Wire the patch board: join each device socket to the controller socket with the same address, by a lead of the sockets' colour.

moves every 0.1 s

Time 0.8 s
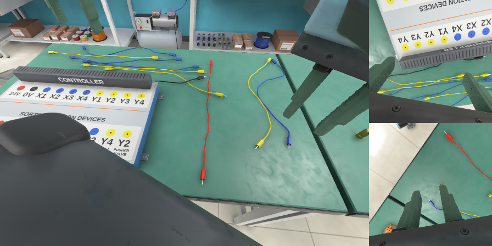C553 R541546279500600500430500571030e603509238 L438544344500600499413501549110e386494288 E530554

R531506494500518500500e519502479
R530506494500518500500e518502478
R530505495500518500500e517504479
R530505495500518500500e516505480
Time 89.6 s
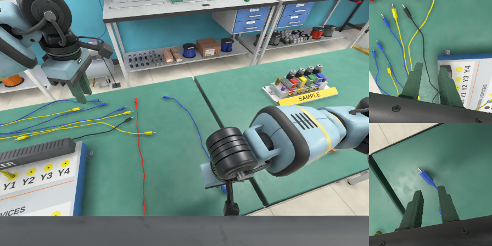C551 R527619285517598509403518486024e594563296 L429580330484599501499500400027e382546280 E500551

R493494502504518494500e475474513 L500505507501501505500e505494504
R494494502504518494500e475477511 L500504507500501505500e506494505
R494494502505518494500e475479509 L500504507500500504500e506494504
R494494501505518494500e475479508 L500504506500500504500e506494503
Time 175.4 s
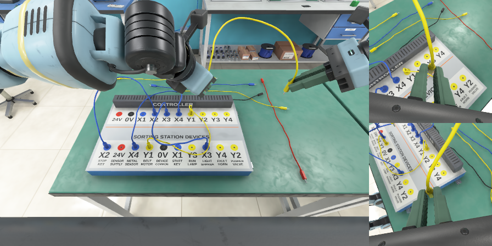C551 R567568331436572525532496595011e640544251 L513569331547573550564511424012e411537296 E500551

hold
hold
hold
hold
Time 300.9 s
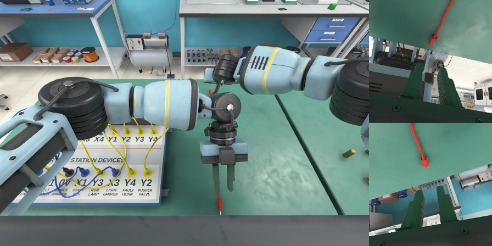C551 R530612395498572569400493504021e580549301 L526613277506573432600497506025e448561300 E500551

R499531499504495495500 L500531500495497502500
R500521499503497497500 L500520500
R500509500 L500510500499499501500
hold
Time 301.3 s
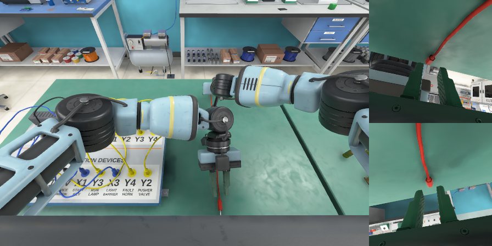C551 R530624395498568573400500497021e578555301 L526625277507568427599500510025e449568298 E500551

hold
hold
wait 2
R500500500 L500499500
hold
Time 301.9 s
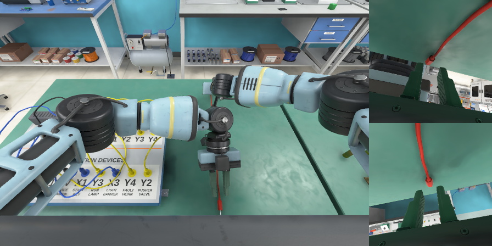C551 R530624395498568573400500497021e578555301 L526625277507568427599500510025e449568298 E500551

hold
hold
R500502503 L500502497
R500505506 L500504493500501499500
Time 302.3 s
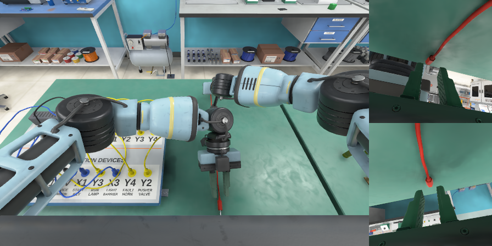C551 R530624396498568573400500497021e578556301 L526625276507568427599500510025e449568298 E500551

R500507507 L500506491
R500508507 L501507491
R500509505 L501508493
R500508503 L500508496
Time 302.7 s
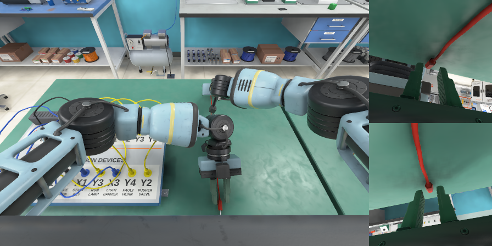C551 R530628398498568573400500497021e574559302 L526628273507568427600499509025e449570297 E500551

R500508503 L500508498
R499507502 L500507498
L500504499
L500501500501500500500
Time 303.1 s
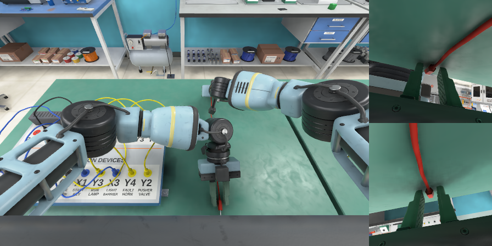C551 R530630399498568573400500497021e572561302 L526631272507568427600500509025e449571297 E500551

R501500500
R501500500500500500479 L500500500500500500476
hold
hold
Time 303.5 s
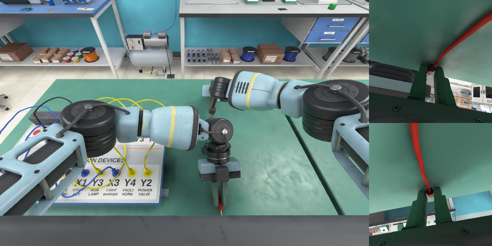C551 R530630399498568573400500497012e573561301 L526631272507568427600500509012e449571297 E500551

hold
hold
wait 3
R500494497 L500494503
R500487493499502501500 L500486507502501499500
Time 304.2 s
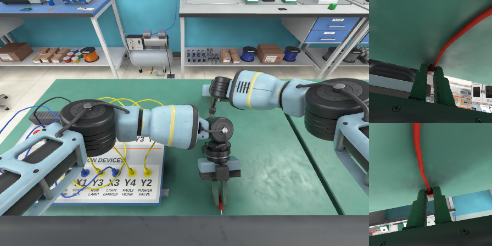C551 R530629398498568573400500497011e573560301 L526630273507568427600500509012e449571297 E500551

R499479490498505505500e512481501 L499474510506504496500
R499475488496507508500 L496466511510507494500
R499473488496509509500 L494461511512509492500
R499474489495510509500 L494460510513510491500
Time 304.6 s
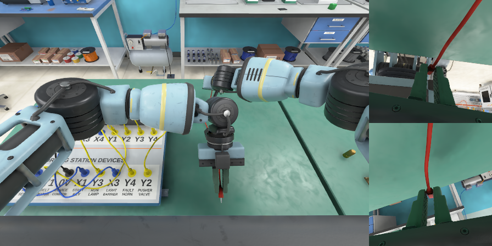C551 R530619393498571570401490507011e579552301 L524616277507577437600490500012e445560300 E500551

R498475490495510510500 L495461509514510491500
R499475491496510510500 L495461510514510491500
R499476491496509510500 L495461509513510491500
R499476490495509510500 L494462509513510491500e486469500
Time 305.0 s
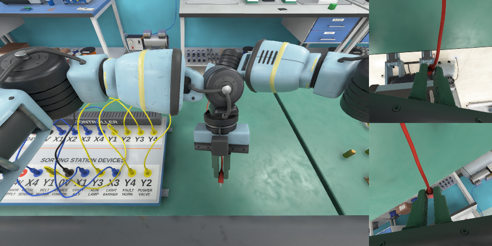C551 R529607389496576565406475524011e584546300 L522597282511589455595478479012e439546301 E500551

R499476490495510510500 L493462510514510491500e485469498
R498476489495511510500 L492463511514509491500e483472497
R496477487495511512500 L488467513513509491500
R494481485495512512500 L484472514512509492500
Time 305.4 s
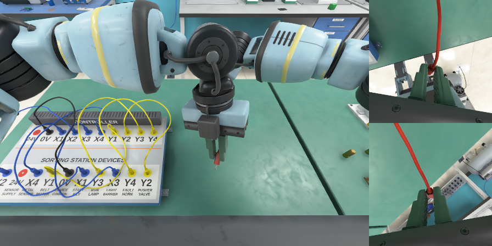C551 R528598384494580560415464539011e588541299 L518584286517594470589472463012e431534300 E500551

R493479484495513513500 L481475516512509492500
R491482482494513513500 L478480517511508493500
R491484481494513513500 L476484518510507493500
R490485481494512513500 L475487518510507494500
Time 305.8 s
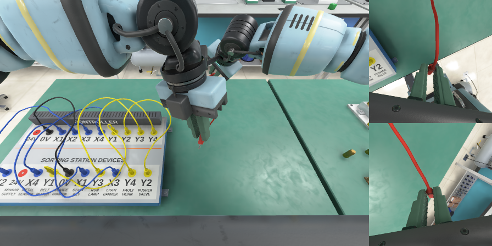C551 R524589375489583554436452560011e591538298 L507574295526595485579470446012e418530297 E500551

R489486481494513513500 L474489518510507494500
R490487481494513513500 L474490518509506494500
R489487480494512513500 L473492519508506495500
R489488480494512513500 L472493519508506495500
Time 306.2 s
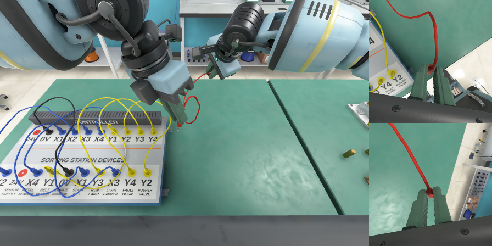C551 R520583366482585549458448575011e594536297 L496569303533594496570472435012e404531293 E500551

R489488480494513513500 L471494519508506495500
R489488480494513513500 L471495519508505495500
R488488480494513513500e505495497 L471496519508505495500
R487489479494513513500 L470496519508505495500
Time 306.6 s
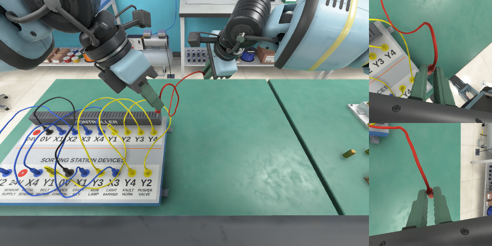C551 R515578358476585546482449584011e596535295 L484568310540592503563475427012e391535286 E500551

R488489479494513513500 L470496519508505495500
R488489480494513514500 L470497520508505495500
R488489480494512514500 L470497520508505495500e476507480
R487490479494512513500 L469497519507505496500
